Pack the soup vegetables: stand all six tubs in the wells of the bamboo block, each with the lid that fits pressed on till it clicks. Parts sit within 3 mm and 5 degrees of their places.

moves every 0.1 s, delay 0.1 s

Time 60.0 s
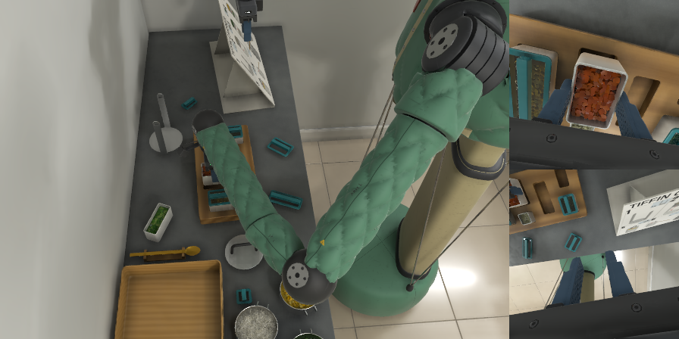C554 R494710521500600500485500599030e539617633 L469789455501600500486500599054e533731347

L501498500
hold
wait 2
L501499500
L501500500
L501502499
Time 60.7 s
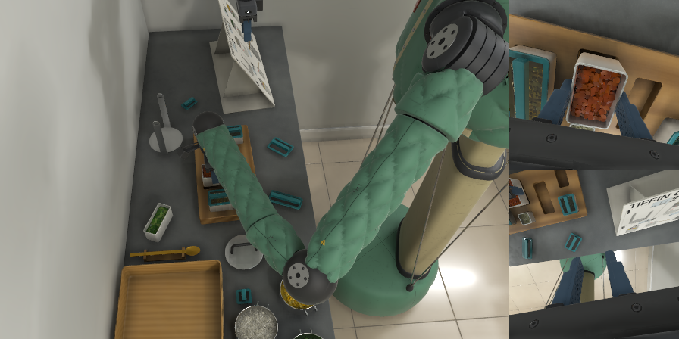C554 R494710521500600500485500599030e539617633 L469790455501600500486500599054e533732347

L501503500
L501504500
L501503501
L501503501
L501503501
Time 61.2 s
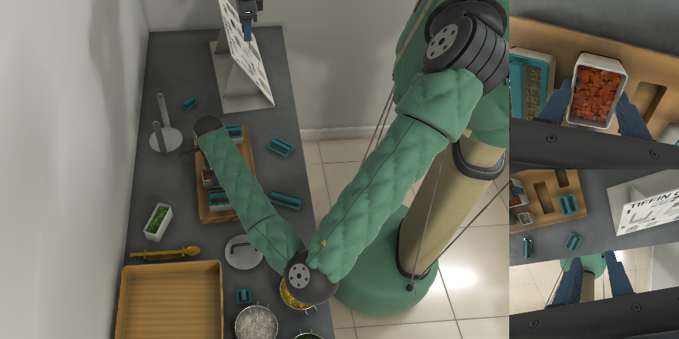C554 R494710521500600500485500599030e539617633 L469793455501600500486500599054e534732347

L501504501
L501504501
L501504500
L501504500
L501503500
